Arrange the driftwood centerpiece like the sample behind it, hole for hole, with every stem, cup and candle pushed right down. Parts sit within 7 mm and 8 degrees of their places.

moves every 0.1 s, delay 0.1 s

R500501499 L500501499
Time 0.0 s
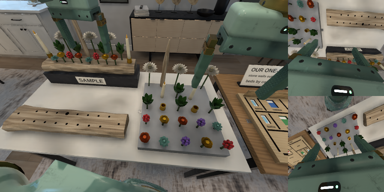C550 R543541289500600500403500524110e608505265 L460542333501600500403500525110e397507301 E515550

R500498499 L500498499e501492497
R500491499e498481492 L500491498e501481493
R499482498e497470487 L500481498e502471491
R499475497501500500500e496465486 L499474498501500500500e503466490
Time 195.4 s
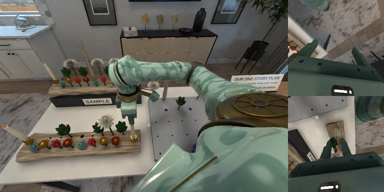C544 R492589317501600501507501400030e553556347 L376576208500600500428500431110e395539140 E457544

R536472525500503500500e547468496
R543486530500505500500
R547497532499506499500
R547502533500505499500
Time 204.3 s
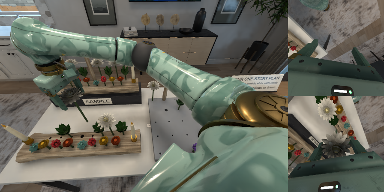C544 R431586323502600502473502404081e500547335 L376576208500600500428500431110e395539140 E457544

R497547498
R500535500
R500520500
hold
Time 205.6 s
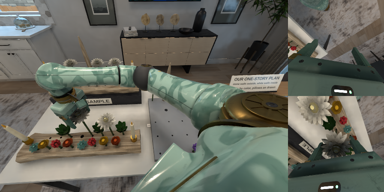C544 R433606322501600502473502404081e503561334 L376576208500600500428500431110e395539140 E457544

R500518500
R500518500
R500517500
R500514500
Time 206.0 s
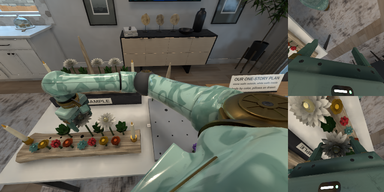C544 R433613322501600502473502404081e503566332 L376576208500600501428500431110e395539140 E457544

R500509499
R501504500
hold
hold
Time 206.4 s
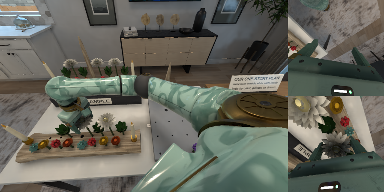C544 R433616322501600502473502404081e503567332 L376576208500600501428500431110e395539140 E457544

R500501500
R500501500500500500515
hold
hold
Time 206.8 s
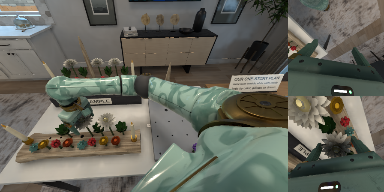C544 R433616322501600501473502404096e503567332 L376576208500600500428500431110e395539140 E457544

hold
R500498500
R500491500
R500482500
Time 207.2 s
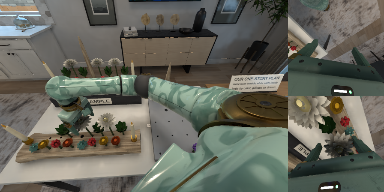C544 R433614322501600502473502404096e503566332 L376576208500600500428500431110e395539140 E457544

R501474500
R503469500
R506467502
R517474506
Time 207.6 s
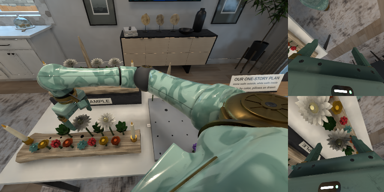C544 R434601322501600502473502404096e503558335 L376576208500600501428500431110e395539140 E457544

R534487513500498500500e530492519
R547497517500497500500e542501521
R552502519499497499500
R553502520499497499500
